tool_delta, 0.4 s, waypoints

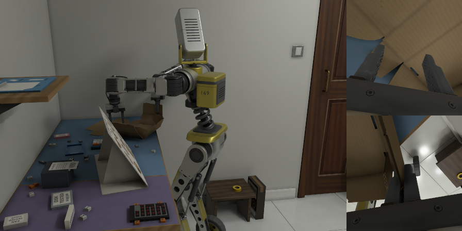R -110 584 2048, -4 100 -8, 39 8 92, 3. L -350 608 1877, 4 100 8, 96 -6 26, 61. Base. Camera 685, 0 29 96, 100 1 0

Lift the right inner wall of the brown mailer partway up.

R519504456500500500545 L476469495500500452493 B500500500
